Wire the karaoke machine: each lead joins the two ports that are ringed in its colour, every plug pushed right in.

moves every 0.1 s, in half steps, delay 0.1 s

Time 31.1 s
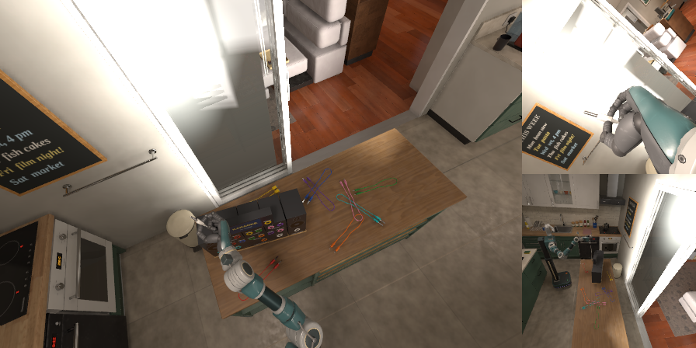C558 R422691323407496536536500593002t518534606i518557608m506546562r490543556l478542551e504750243

R498556496
R498580496
R496600497501500502500
R496610497
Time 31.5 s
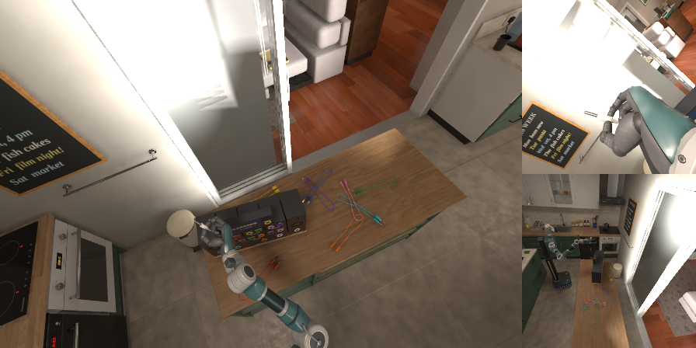C558 R422704323407496536536500593002t518534606i518557608m506546562r490543556l478542551e509754241

R495616498
R496618497500502500500
R496618497
R498612496499500498500
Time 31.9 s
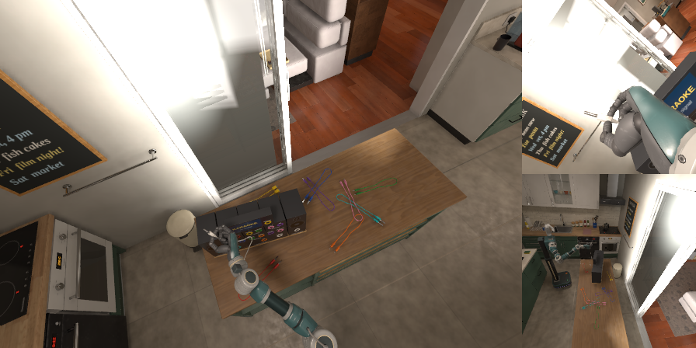C558 R421728324407495537537501593002t518534606i518557608m506546562r490543556l478542551e516760236

R504586494498500496500
R512560492498500496500e514520484
R515544490497500495500t500506497i502492495e514528484
R515546490497500495500t500505498i501492496e512530485
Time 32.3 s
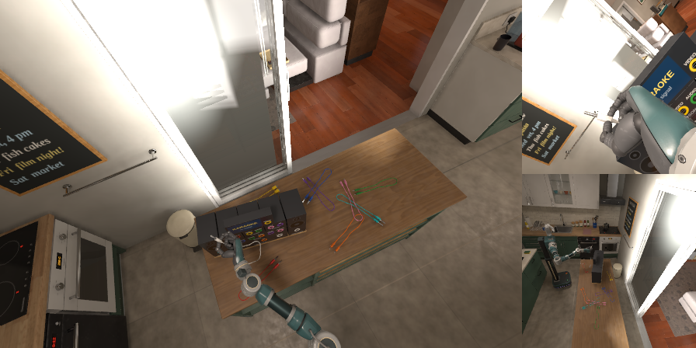C558 R423745323407497537537501593002t518534606i518557608m506546562r490543556l478542551e520763233

R515536490497500495500e512514487
R516524492497500495500e515502486
R516514492499500494500e514488488
R513514491499500494500e514486488
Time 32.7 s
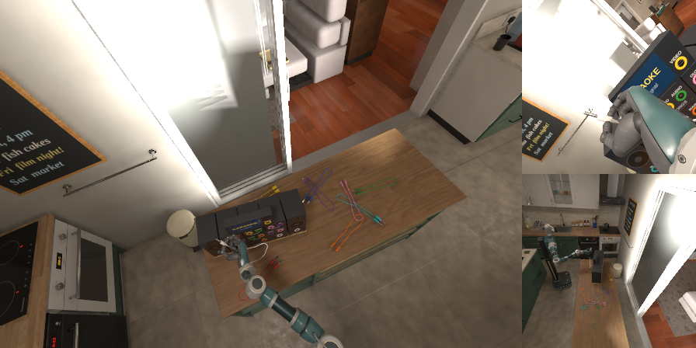C558 R426752322407501537537501593003t518534606i518557608m506546562r490543556l478542551e523767230

R513514491497500495500e514484488
R515512490497500495500e512482489
R515512490497500495500e513484487
R515512490499500494500e512486487
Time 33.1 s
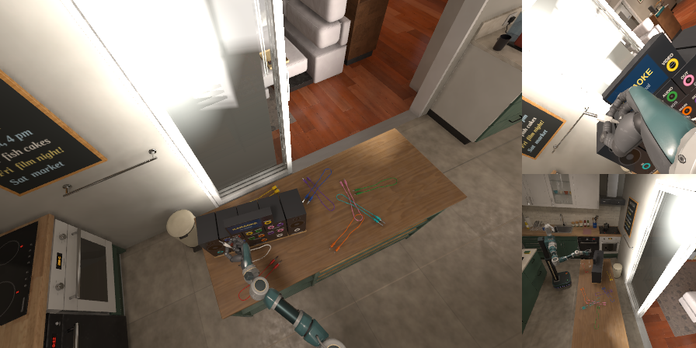C558 R429755321407506537537501593003t518534606i518557608m506546562r490543556l478542551e526764227

R516514492499500494500
R513514491497500495500
R513514487497500495500
R521518485496500493500
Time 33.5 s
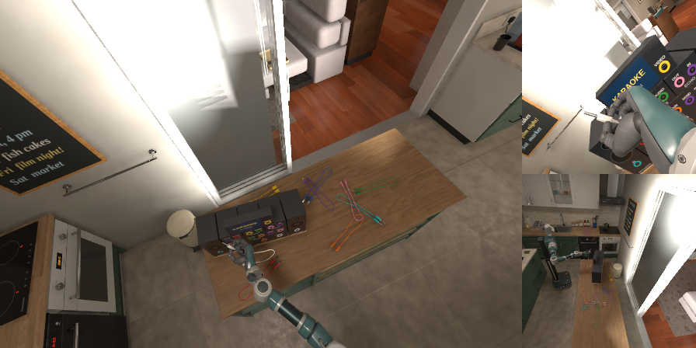C558 R432759319407510536537501593003t518534606i518557608m506546562r490543556l478542551e529759225

R529514487498500492500
R531522487497500490500t501506497
R527522487497500490500e517482480
R529522486496500488500e515480481
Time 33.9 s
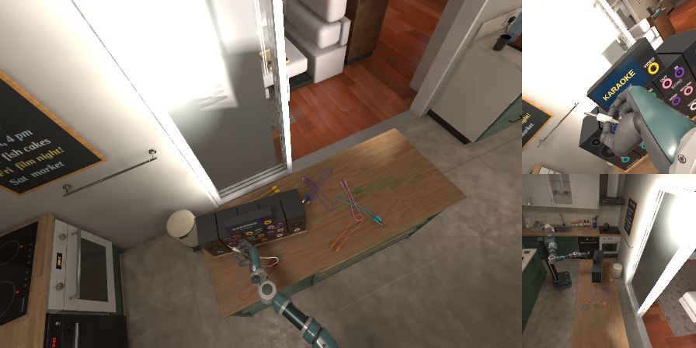C558 R438763317408516536537501593003t518534606i518557608m506546562r490543556l478542551e532753221

R543534483493504486500
R564548481488508481500
R579562483484516477500
R580560491482522478500t500506497
